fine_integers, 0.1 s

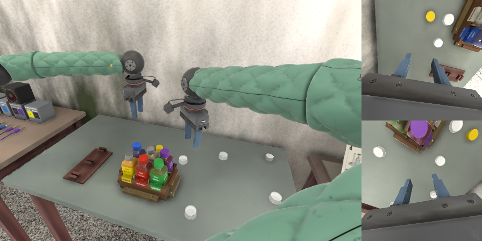R 658 -340 168, 0 1 -100, 73 68 1, 47. L 768 -72 178, -1 0 -100, -100 -4 1, 47. Camera 135 -451 556, 83 24 -50, 29 -96 2
65794,-34030,16784,-12458,-28789,-145,4659,76770,-7175,17832,22637,-21745,-70,4659

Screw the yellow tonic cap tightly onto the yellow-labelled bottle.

68746,-38591,15065,-9242,-30008,-23,4659,76561,-10048,13999,25507,-18288,-81,4659
